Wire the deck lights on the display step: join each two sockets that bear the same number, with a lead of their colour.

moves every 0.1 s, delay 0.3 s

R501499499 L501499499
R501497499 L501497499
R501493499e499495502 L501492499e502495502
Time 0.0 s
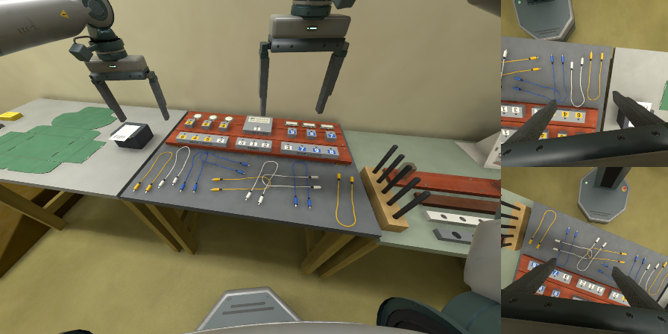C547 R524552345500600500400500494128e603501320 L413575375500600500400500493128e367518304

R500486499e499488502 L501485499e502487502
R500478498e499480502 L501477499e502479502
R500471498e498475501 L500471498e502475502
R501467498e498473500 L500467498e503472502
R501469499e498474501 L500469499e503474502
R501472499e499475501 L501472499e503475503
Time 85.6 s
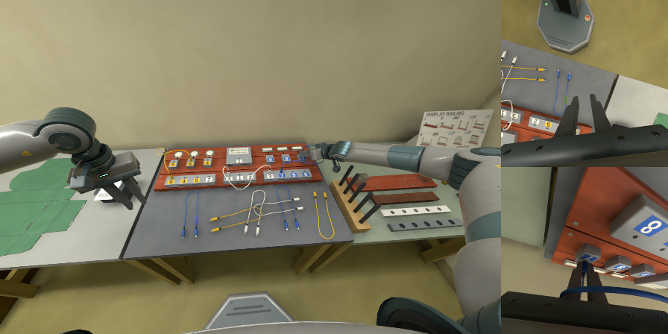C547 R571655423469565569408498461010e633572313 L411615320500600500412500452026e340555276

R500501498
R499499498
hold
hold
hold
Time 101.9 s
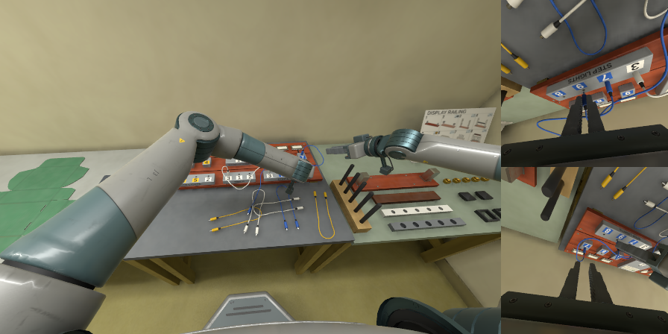C547 R585621388470567568408498461020e656554276 L552650389520570569404500528010e464562334

L499500499500500499500
L499502499
L499505499
L499507499
L499509499
L499511498
L499514498
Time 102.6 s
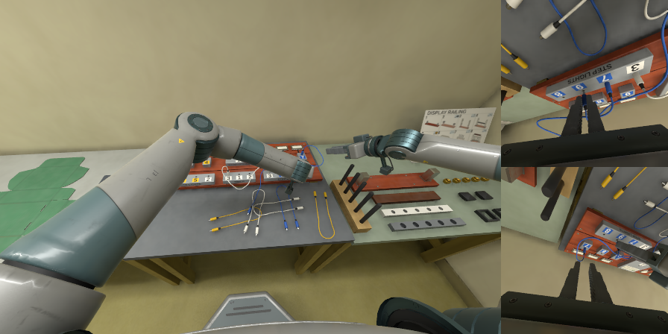C547 R586621388470567568408498461020e656554276 L552651390520570568404500528010e463563334

L498516498
L499516498
L499512498
L498506498
L498501498
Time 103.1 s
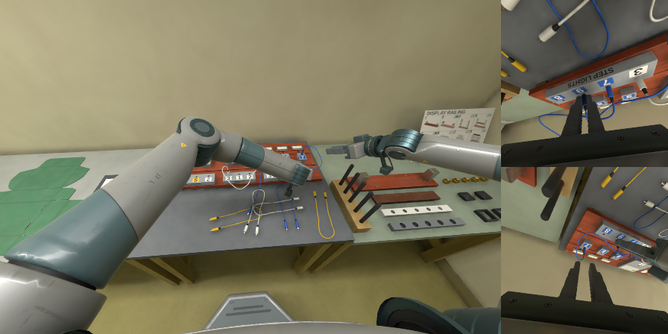C547 R586621388470567568408498461020e656554277 L552653390521568570404501528010e464566334

L498498498
L498497498
hold
L499496499
hold
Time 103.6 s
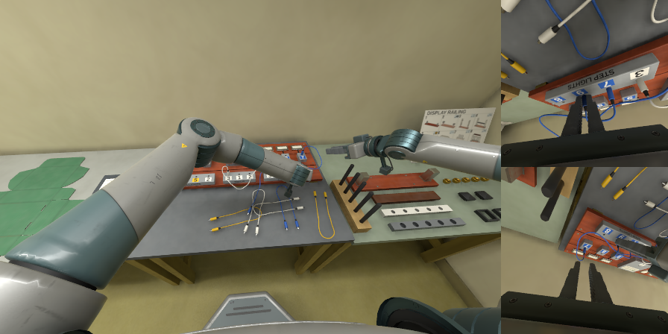C547 R586621388470567568408498461020e656554277 L552654390521569570404501528010e464566334

hold
hold
L499496498501500500515
hold
hold
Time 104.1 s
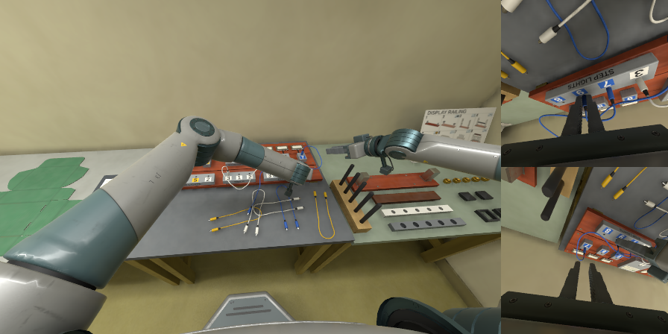C547 R585621387470567568408498461020e656554276 L552654389521570568404501528010e464565333

L499500499
L498498495
L496492488
L492483475496500501500
L488472462490500504500
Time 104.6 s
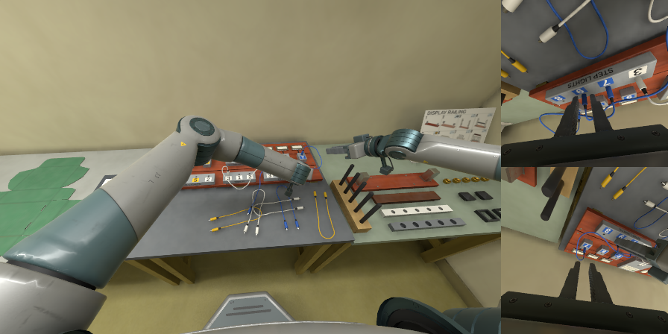C547 R586621388470567568408498461020e656554276 L552653390520570569404500528025e464565333

L481470454482501508500
L471476453475501512500
L462487456469501514500
L457497459466501514500
L454504462465502514500
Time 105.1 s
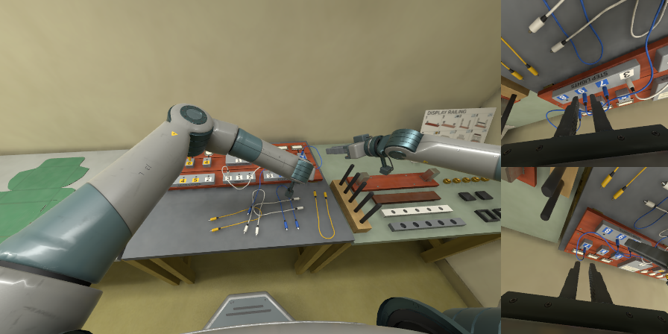C547 R585621388470567568408498461020e656554276 L549647379518576562404499529025e460556335

L453508464464502513500
L452509466464502513500
L452511467464502512500
L452513468464502512500
L453515469464502512500
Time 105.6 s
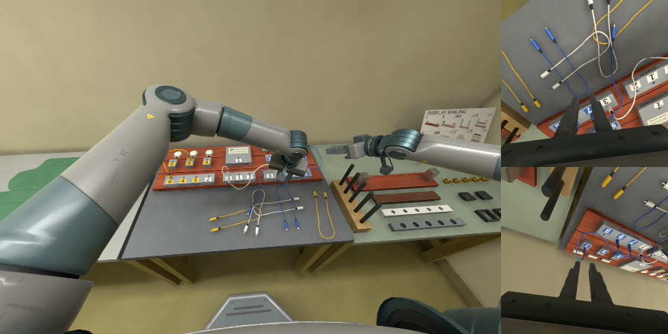C547 R586621388470567568408498461020e656554276 L531645363501598522406493532025e452548336

L454517471464502512500
L456519472465502511500
L461521475468502509500
L467521479473501508500
L475518484478501506500
